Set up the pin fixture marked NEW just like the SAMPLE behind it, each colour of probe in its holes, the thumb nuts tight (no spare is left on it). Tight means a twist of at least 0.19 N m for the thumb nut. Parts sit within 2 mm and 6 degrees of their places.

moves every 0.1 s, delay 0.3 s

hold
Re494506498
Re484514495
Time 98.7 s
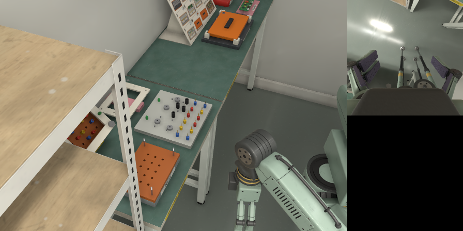C545 R544717381500600500509500600120e599692320

Re477520494
Re482515496
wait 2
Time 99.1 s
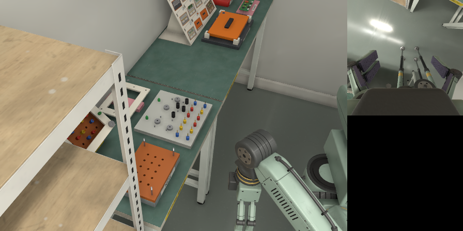C545 R544717381500600500509500600120e594697318

hold
hold
B502499500
B508493500
B519485500
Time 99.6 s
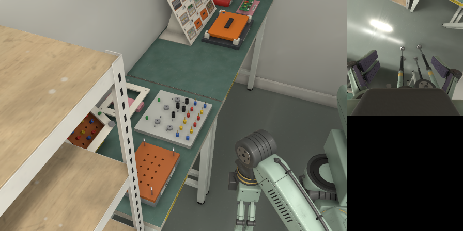C545 R544717381500600500509500600120e592698318

B531476499
B540469499
B545464499
B548462500
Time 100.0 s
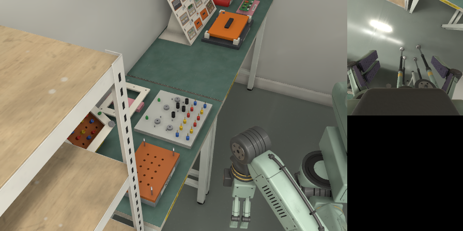C545 R537717387500600500509500600120e586698324

B547463499
B544465499
B536472499
B526480500
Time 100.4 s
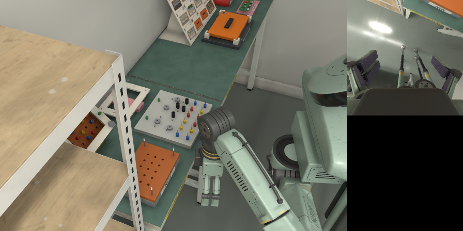C545 R519717405500600500509500600120e567698341

B515488500
hold
hold
hold
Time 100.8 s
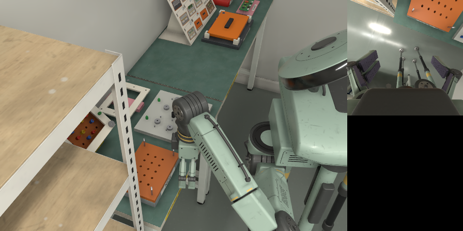C545 R507717416500600500509500600120e556698352

hold
hold
hold
R501500506500503500470e504491503
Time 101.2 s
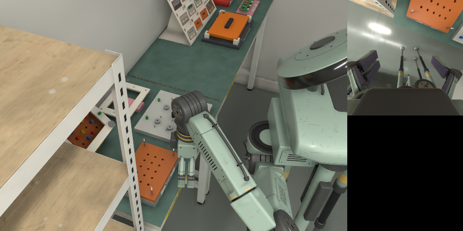C545 R508717415500600500509500600120e556698351

R501501515500507500500e505484506
R503501528500512500500e492483509
R504502540500517500500e476485512
R505502549500522500500e461488515
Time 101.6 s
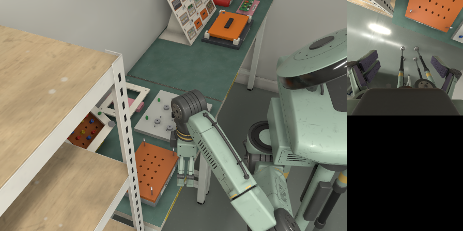C545 R508717418500600500514500599114e557695353

R506503552500524500500e451493519
R506503553501524500500
R505503554501524500500
R505502554501524500500
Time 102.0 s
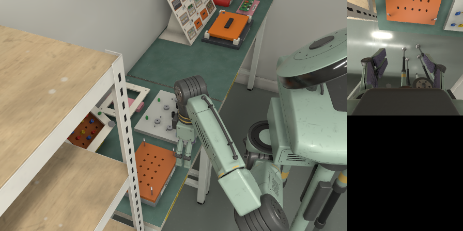C545 R510718437500600499541501591090e543689359

R506502555501524500500e449492539
R505502553501523500500e442503545
R505503551501523500500e447505547
R504503543501520500500
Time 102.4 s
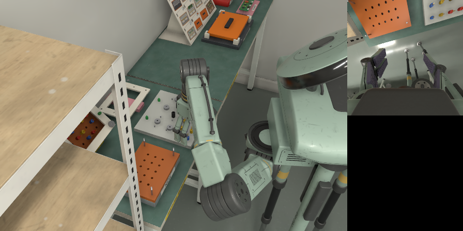C545 R513719459500600499570501572090e523685373

R504502534501516500500e472503535
R502501523501510500500e477508526
R501501515501506500500e482510518
R500500507e491506509
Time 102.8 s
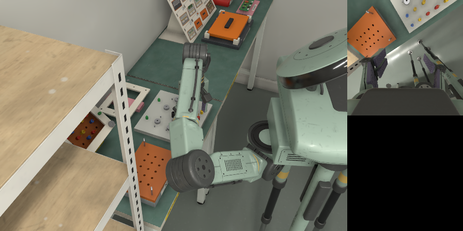C545 R515720477500600499587501549090e506685391

R500500502500501500500e497502502
hold
hold
hold
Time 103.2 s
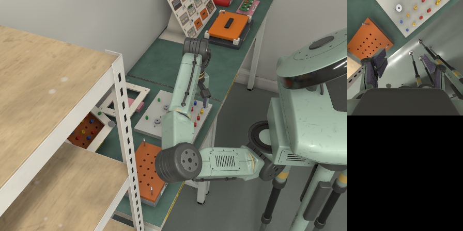C545 R515720481500600500590500544090e501688397

R501503505500504500460
R502508511500510500460
R504517522500518500460
R506523531500526500460
R507528538500531500460
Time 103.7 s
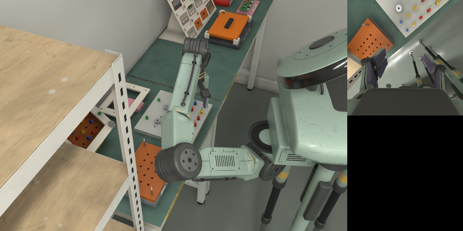C545 R516721482500600500591500540088e500689399

R508531541501535500460e477520545
R508531539501535500460e481520543
R507531536501534500500e484522541
R505530527501525500500
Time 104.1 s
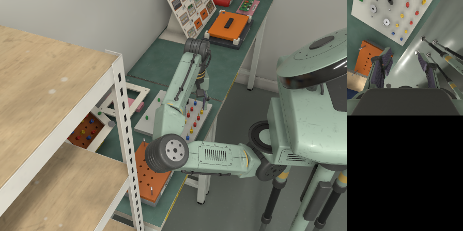C545 R518731495500600499600500503057e490695415

R503530519501516500500
R502531511
R501534506
R500532502e497513499
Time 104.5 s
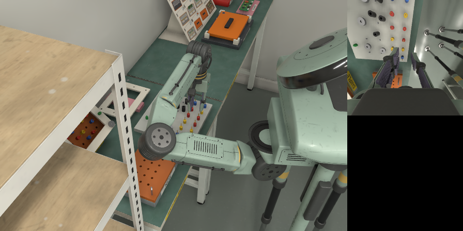C545 R521744509500600499593499462021e485704429

R500530500e497512496
R500521499
R500513500
R500506500
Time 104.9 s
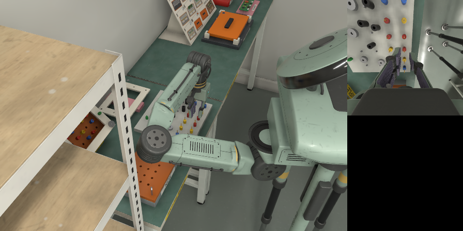C545 R521758511500600500591500459021e483710430

hold
hold
hold
hold
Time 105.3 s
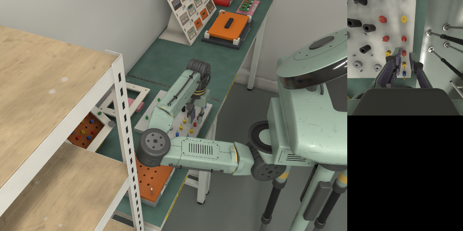C545 R521763511500600500591500459021e483712430

R499506500
R498512500
R498513500
R499511500
R500506500
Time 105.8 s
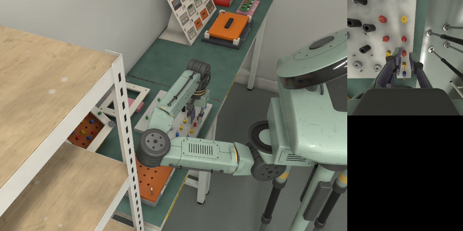C545 R521764511500600500591500459021e483713429

hold
hold
R500500500500501500479
hold
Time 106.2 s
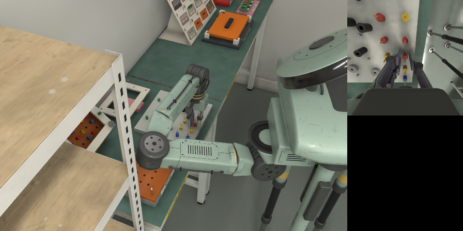C545 R521768511500600500591500459021e482715429

hold
hold
hold
hold
hold
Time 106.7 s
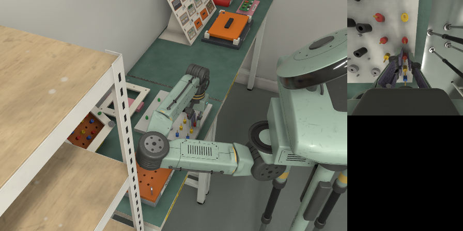C545 R521768511500600500591500458011e482715429

hold
hold
hold
R500493500
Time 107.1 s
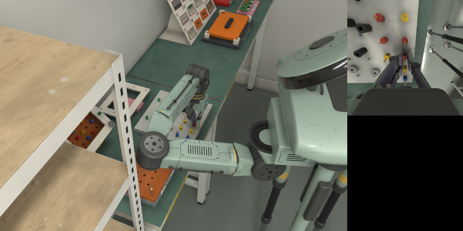C545 R521768511500600500591500458010e482715429

R500484500
R500470500e504482501
R499461499
R495457494
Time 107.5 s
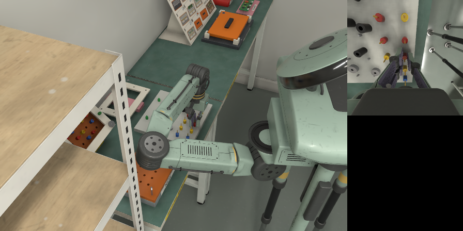C545 R521766511500600500591500458010e482714429

R490460487
R480470476e506491471
R471483465e512487454
R465494459e514494446
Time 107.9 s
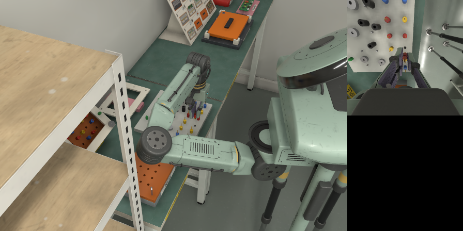C545 R520751509500600501591500458010e484707427

R464498456e518496445
R463500456e520498448
R463500456e521500452
R463500455e525497455
